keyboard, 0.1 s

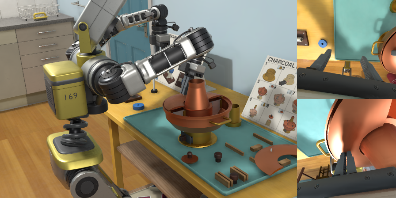R 113 529 1467, -35 91 -21, 50 -1 -87, 4. L 30 443 1651, 0 100 0, 33 0 -94, 79. Base. Camera 712, -2 35 94, 100 6 0

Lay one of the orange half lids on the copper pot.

R> f2 x4
